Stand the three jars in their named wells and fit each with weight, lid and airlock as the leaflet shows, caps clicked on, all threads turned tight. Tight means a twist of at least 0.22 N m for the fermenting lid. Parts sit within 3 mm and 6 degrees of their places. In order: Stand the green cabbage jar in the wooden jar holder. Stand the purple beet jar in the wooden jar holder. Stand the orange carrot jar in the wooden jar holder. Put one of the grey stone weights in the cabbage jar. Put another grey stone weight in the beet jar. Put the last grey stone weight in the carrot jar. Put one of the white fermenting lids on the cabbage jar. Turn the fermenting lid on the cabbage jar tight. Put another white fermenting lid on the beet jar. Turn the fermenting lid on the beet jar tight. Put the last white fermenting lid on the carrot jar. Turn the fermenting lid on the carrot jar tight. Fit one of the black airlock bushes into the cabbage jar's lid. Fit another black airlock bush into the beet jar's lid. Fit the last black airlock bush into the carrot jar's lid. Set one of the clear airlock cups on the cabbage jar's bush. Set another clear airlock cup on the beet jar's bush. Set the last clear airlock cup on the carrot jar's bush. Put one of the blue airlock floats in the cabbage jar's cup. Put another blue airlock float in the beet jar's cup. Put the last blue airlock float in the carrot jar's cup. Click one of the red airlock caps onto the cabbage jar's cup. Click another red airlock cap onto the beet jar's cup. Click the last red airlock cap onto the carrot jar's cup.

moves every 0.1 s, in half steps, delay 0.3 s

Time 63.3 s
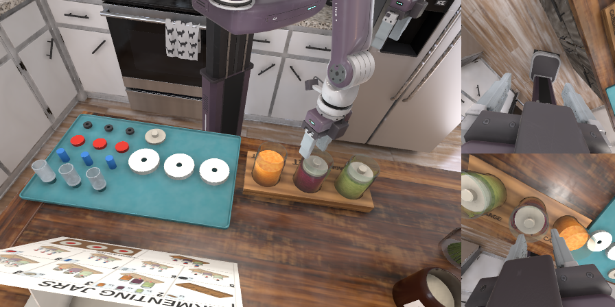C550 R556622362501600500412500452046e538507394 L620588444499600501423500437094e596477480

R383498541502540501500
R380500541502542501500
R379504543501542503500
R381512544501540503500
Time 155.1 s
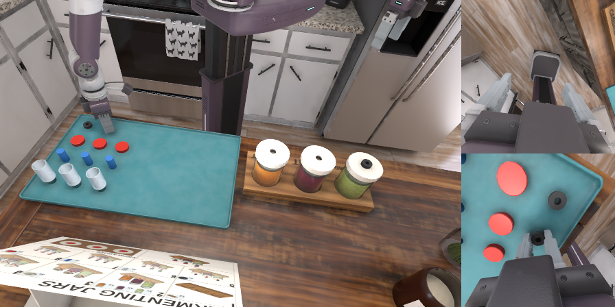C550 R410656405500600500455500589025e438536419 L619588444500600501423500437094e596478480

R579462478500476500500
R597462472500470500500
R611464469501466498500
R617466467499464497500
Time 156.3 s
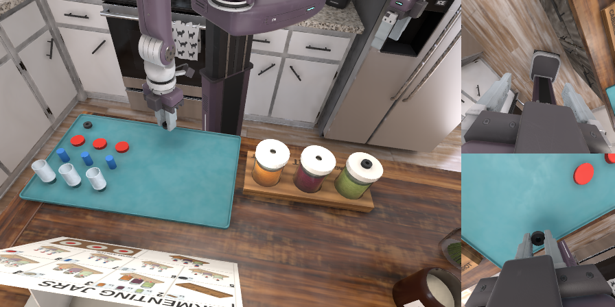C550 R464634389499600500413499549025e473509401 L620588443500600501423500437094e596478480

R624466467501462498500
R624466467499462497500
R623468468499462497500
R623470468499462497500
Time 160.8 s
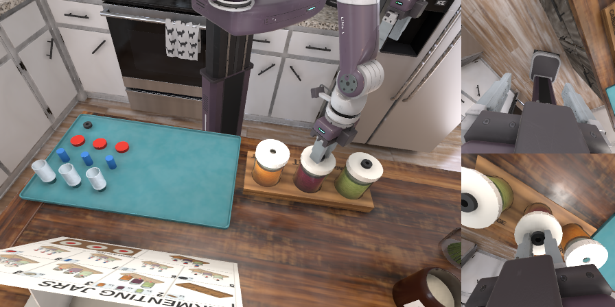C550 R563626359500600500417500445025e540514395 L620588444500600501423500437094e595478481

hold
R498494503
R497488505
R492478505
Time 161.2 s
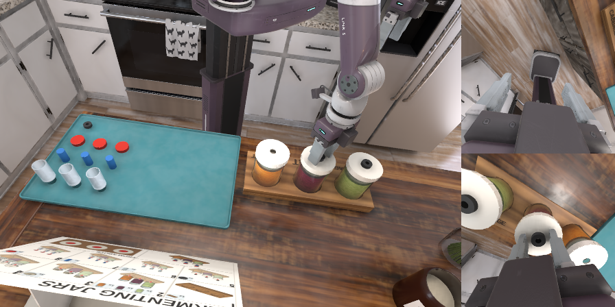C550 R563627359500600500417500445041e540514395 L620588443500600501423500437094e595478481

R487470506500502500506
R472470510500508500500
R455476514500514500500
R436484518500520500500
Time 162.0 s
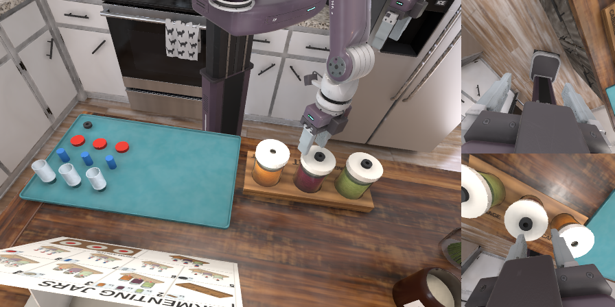C550 R554620362500600500412500453047e534505397 L620588444499600501423500437094e595478481

R379506536500536500500
R377508535502536501500
R377512535501536503500
R377518535501536503500
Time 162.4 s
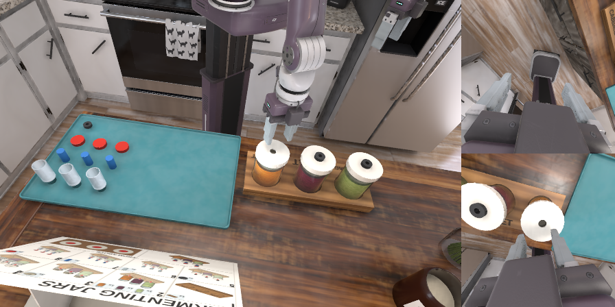C550 R532620368500600499404500474047e522500398 L620588443499600501423500437094e595478481

R376520536501536503500
R376522536501536503500
R376524536499536502500
R378524537499536502500
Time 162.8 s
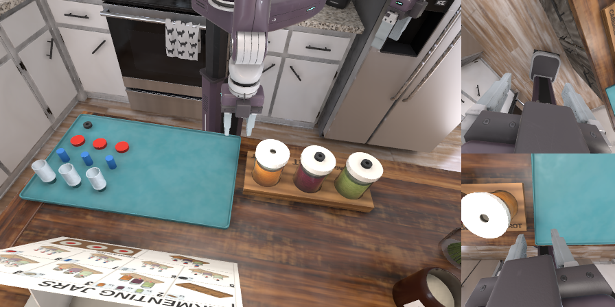C550 R507623375500600500400500499047e506499398 L620588444499600501423500437094e596478481

R376522536501536503500
R376522536501536503500
R377524535501536503500
R377524535501536503500
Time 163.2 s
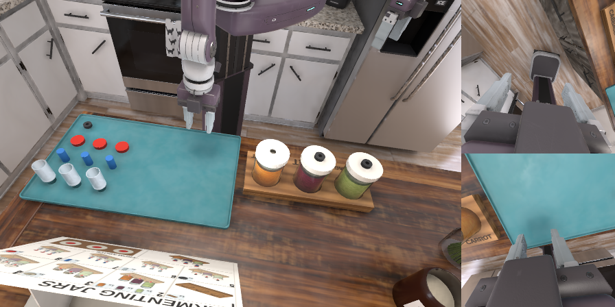C550 R485627381501600500402501522047e487502398 L620588443499600501423500437094e596478480

R374522535501536503500
R376522536501536503500
R376522536501536503500
R376522536501536503500
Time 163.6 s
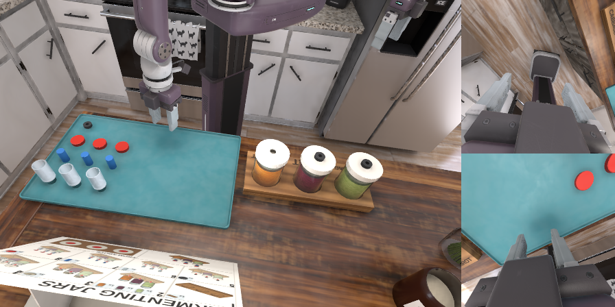C550 R457633389501600500413500549047e467508403 L620588443499600501423500437094e596478480

R376522536501536503500
R376524536501536503500
R379524536501536503500
R390524533501532503500
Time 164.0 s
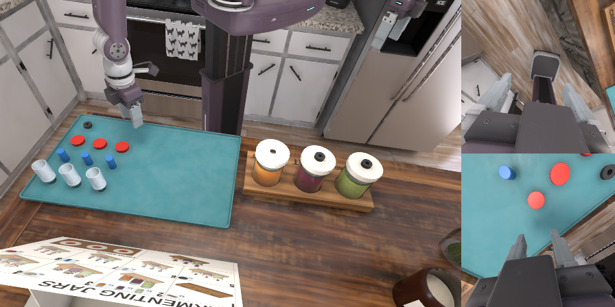C550 R432638396501600500428500570047e451515411 L619588444500600501423500437094e596478480

R402522529501530503500
R420522524501524503500
R438522519501518503500
R456522512501512503500
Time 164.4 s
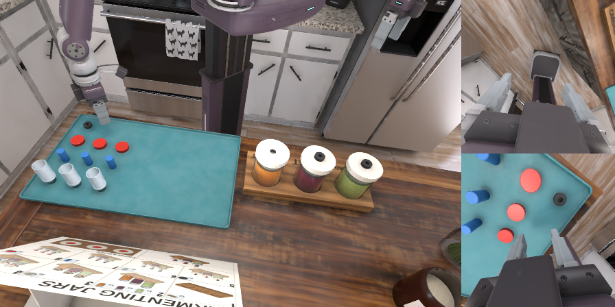C550 R408643403501600500448500585047e439526419 L619588444500600501423500437094e596478480

R474522507499508502500
R488516504
R496508502
hold
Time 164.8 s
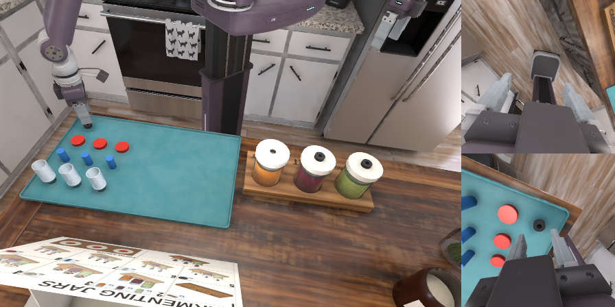C550 R394648407501600501460500592047e433535423 L619588444500600501423500437094e596478481

hold
hold
hold
hold
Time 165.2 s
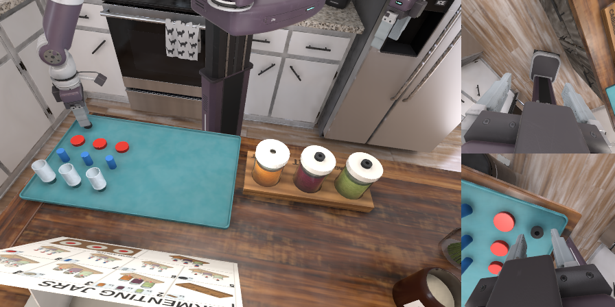C550 R392651407501600500462500592047e432539423 L619588444500600501423500437094e596478481

R503498499
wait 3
R503512499
R503524499
R503528499
R503524502
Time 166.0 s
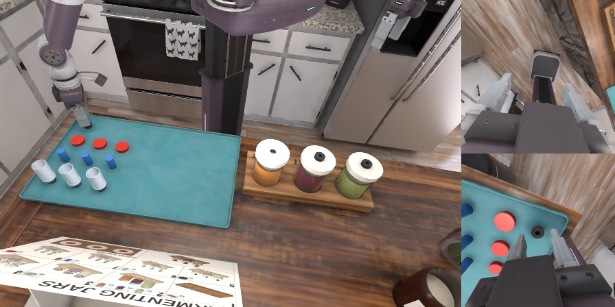C550 R393651407500600500462500592047e432538423 L619588444500600501423500437094e596478480

R503516502
hold
hold
R502498501500502500470
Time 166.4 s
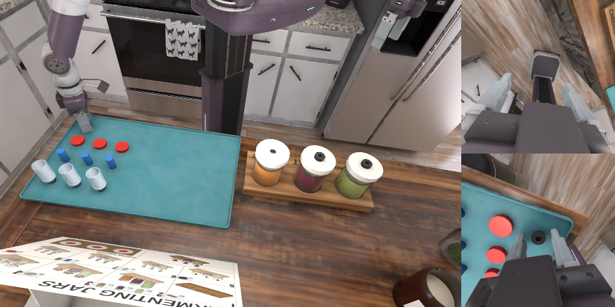C550 R393657407500600500462500592047e432544423 L619588444500600501423500437094e596478480

R502498501
hold
L502500501
hold
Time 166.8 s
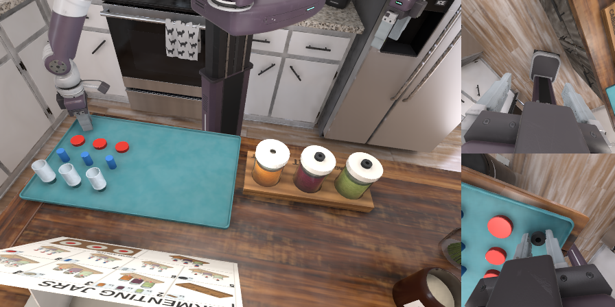C550 R393657407500600500463500593024e432544423 L619588444500600501423500437094e596478481

hold
R502494501500498500490
R503488499
R507478500
R514470497499498502500
R529464492500492500500
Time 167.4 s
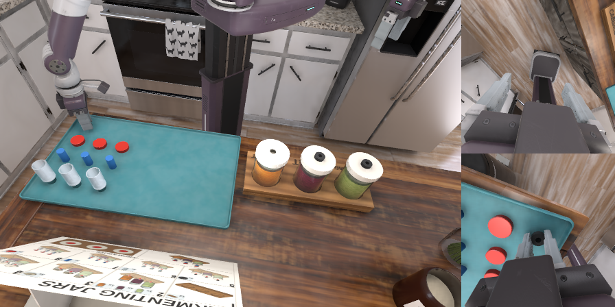C550 R393657407500600500462500592024e432544423 L619588444500600501423500437094e596478480

R545462486500486500500
R564464482500480500500
R582466477501476498500
R600468472501470498500
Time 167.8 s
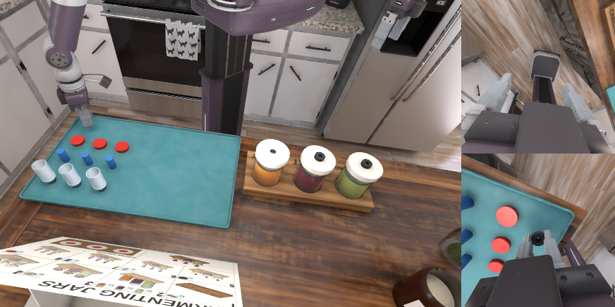C550 R397651406500600500458500591024e434538422 L619588444500600501423500437094e596478480

R612470468501466498500
R618470465501464498500
R622470463499462497500
R622470463499462497500
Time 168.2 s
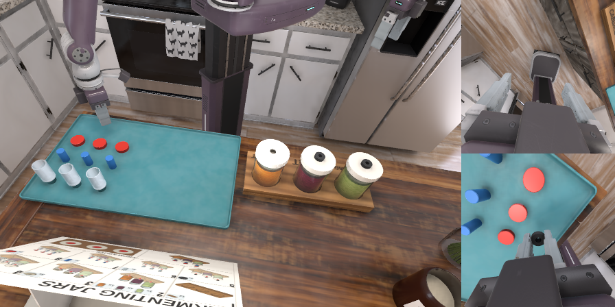C550 R414644400499600500442499582024e441526417 L619588444500600501423500437094e596478480

R621470464499462497500
R621470464499462497500
R623470465499462497500
R623470465501462498500
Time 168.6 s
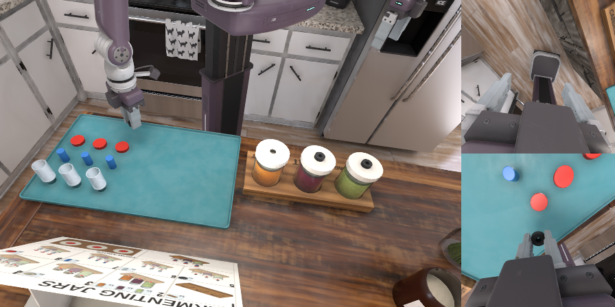C550 R439638392499600500423499564024e454515409 L620588444500600501423500437094e596478480

R623470465501462498500
R623470465499462497500
R623472465499464497500
R623470465499464497500
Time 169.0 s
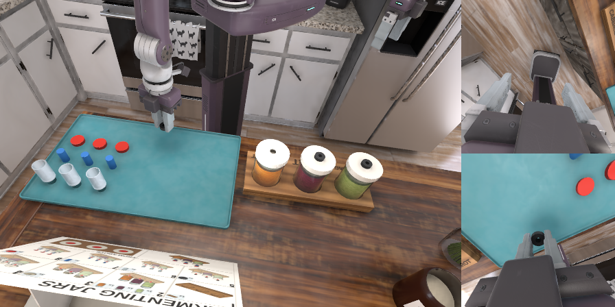C550 R463632385499600501409499541024e471508401 L620588443500600501423500437094e596478480

R623470465499462497500
R623470465499462497500
R623470465499462497500
R622474467501462498500
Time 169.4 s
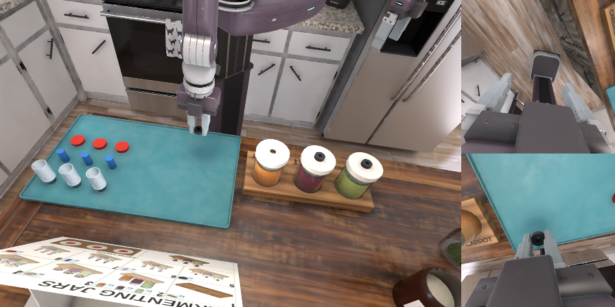C550 R488626377499600500401499515024e490502397 L620588443500600501423500437094e596478480

R619478468501464498500
R607488472499468497500
R591496474499472497500
R574504479499478497500
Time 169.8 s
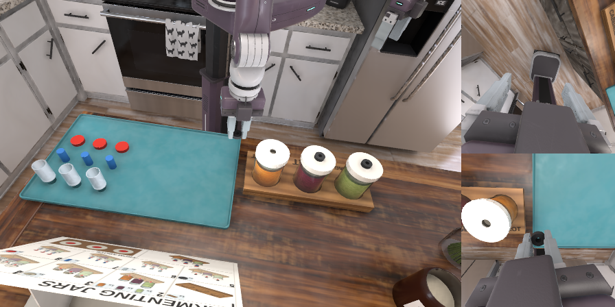C550 R513621370498600500401498488024e508499397 L620588443500600501423500437094e596478480

R556510484499482497500
R535512490499488497500
R519510496
R509508501500498500500
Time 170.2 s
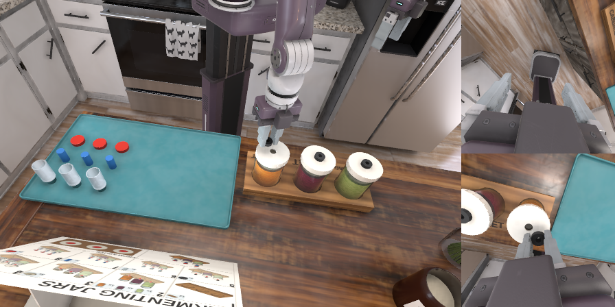C550 R530621364499600500404499471024e520501396 L620588443500600501423500437094e595478481

R504504501
R499502502
R499500502
hold
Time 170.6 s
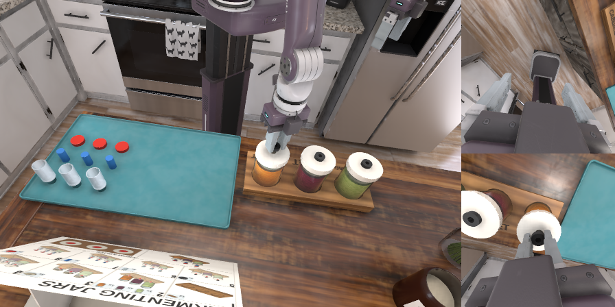C550 R534623363499600500406499466024e523504394 L620588443500600501423500437094e595478481

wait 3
R498498503
R497498505
hold
hold
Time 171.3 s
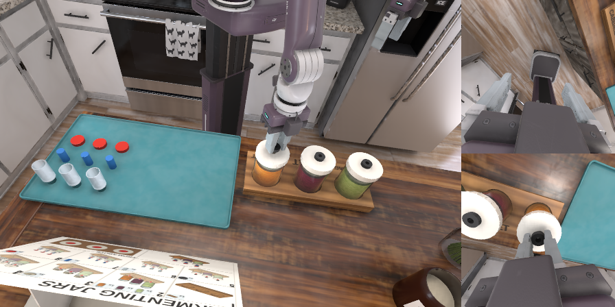C550 R534623363499600500406499466024e523505394 L620588443500600501423500437094e595478481

hold
R499502502
R499508502
R499510502
R499506502
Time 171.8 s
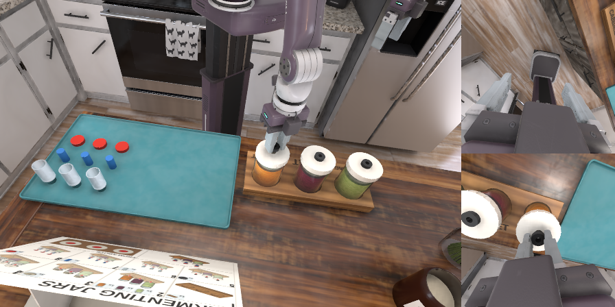C550 R534623363499600500406499466024e523504394 L620588443500600501423500437094e595478481

R499504502
R501502503
R501502503
R501502503
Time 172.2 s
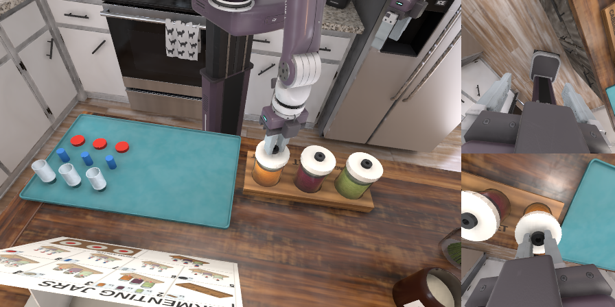C550 R534625363499600500406499466024e523506393 L620588443500600501423500437094e595478481

R499502502
R499502502
R499502502
hold
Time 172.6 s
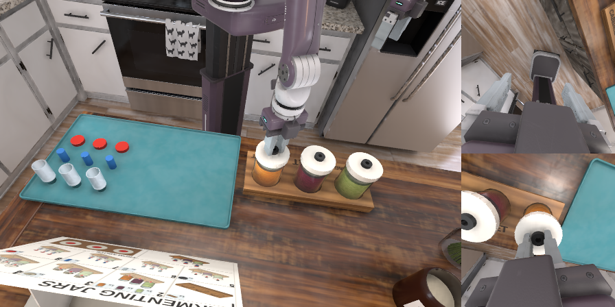C550 R534626363499600500406499466024e524507393 L620588444500600501423500437094e595478481

hold
R499498502500500500516
hold
hold
hold
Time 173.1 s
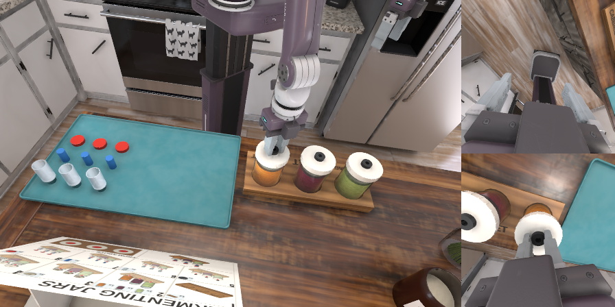C550 R534626363499600500406499466024e523507393 L620588444500600501423500437094e596478480

hold
R501494503
R498488503
R493480503
R487472501498502499512
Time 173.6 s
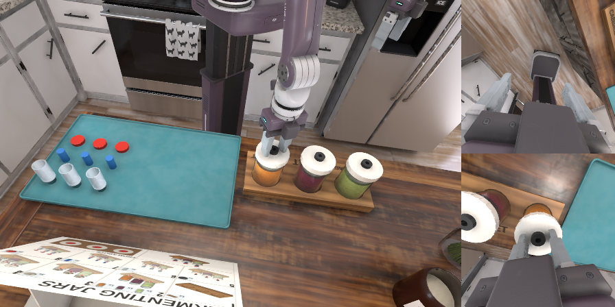C550 R534626363499600500406500467040e523507393 L620588443500600501423500437094e595478481

R472470499498508499500
R454476497498512499500
R432484494498516499500
R416490490496522499500
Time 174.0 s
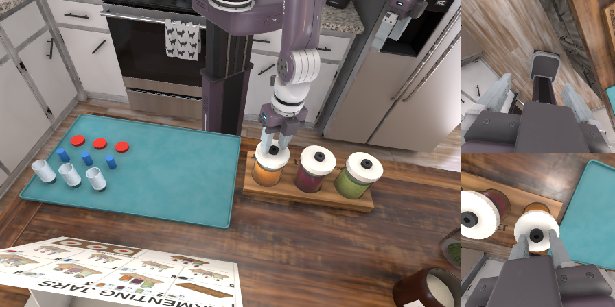C550 R533623363500600500406500467042e522504394 L620588443500600501423500437094e595478481

R398502488496526499500
R384510487494530501500
R377514487494532501500
R376514486494532501500
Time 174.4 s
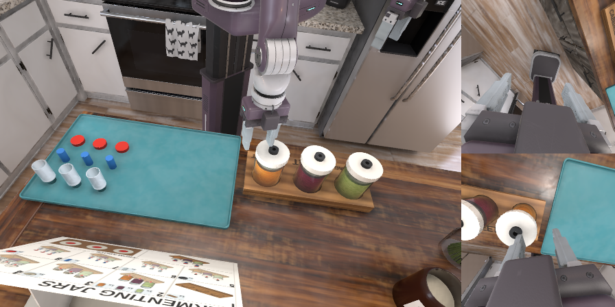C550 R520619361501600498402500478052e513500395 L620588444499600501423500437094e596478481

R373516486493532503500
R373516486493534503500
R373516486493534503500
R373516486493532503500
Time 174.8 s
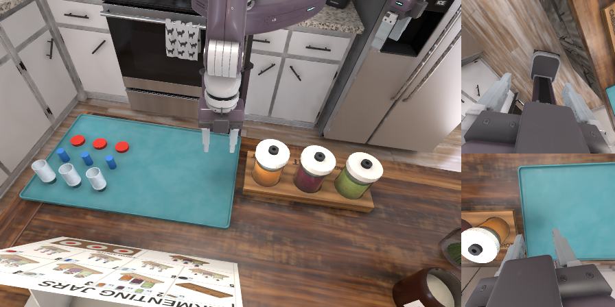C550 R496622358501600494400501500052e498502393 L620588443500600501423500437094e596478480

R372516488495532504500
R373516489495532504500
R373516486494534506500
R374516487494534506500
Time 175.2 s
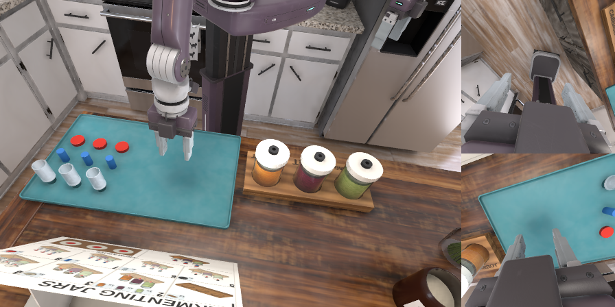C550 R469626355499600490403501523052e481508392 L620588443500600501423500437094e596478480

R383514488494530506500
R396514492495526504500
R412516493495522504500
R431516493497518505500
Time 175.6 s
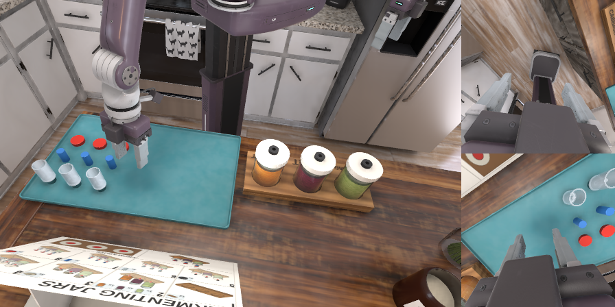C550 R443630352494599488411500545052e467516393 L620588443500600501423500437094e596478480

R453514496498514503500
R468512498498510503500
R486510500
R494506501
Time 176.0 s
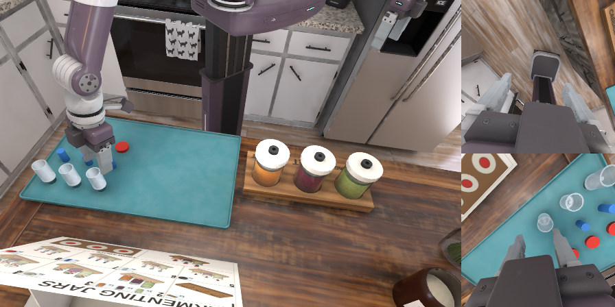C550 R425634350491599487419500559052e458524394 L619588443500600501423500437094e596478480

hold
hold
hold
hold
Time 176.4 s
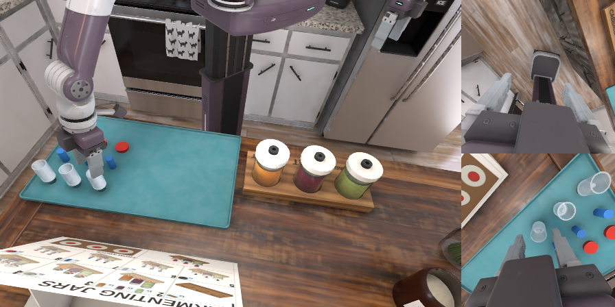C550 R420636349489598487422500563052e456528394 L620588443500600501423500437094e596478480

R502498501
R503498502
hold
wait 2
R502512504
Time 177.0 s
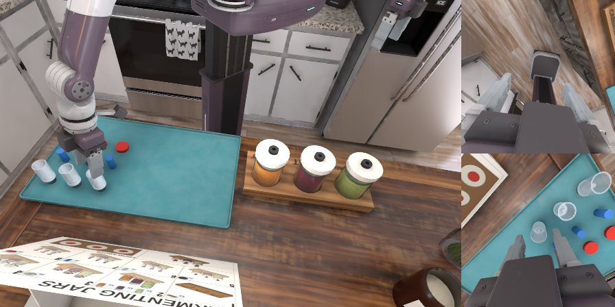C550 R421636349489598486422500563052e456528394 L620588443500600501423500437094e596478480

R502528504
R502538504
R501538503
R501536503
R501530503
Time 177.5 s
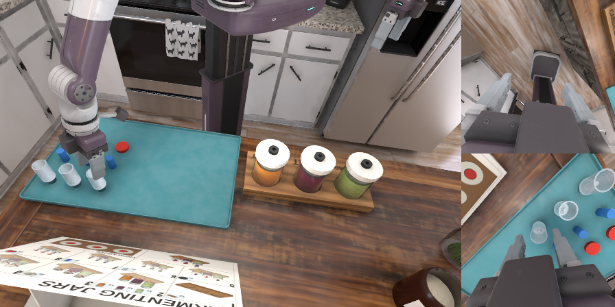C550 R421639350489598487422500563052e456530393 L620588444500600501423500437094e596478480

R501516503
hold
hold
R502498504500500500472
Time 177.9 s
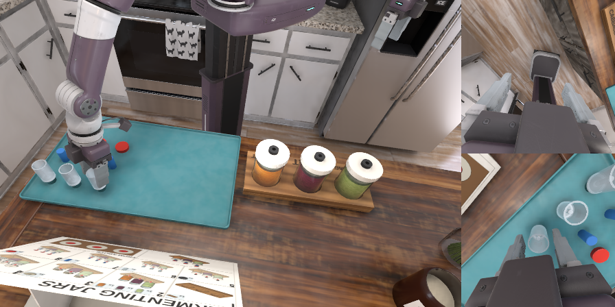C550 R421647349489598487422500563052e455537393 L620588443500600501423500437094e596478480

hold
hold
hold
hold
